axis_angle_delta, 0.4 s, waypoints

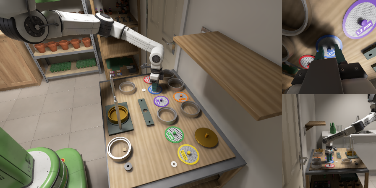R 854 -3 32, 0 0 -100, -68 -73 0, 37. Base. Camera 467 -651 658, 30 68 -67, 91 -42 -2

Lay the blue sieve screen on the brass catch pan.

position: 0.0 0.0 0.0; rotation: 0.32 -0.92 -0.25 0.1; gripper: 0.0
base: 0.0 0.0 0.0
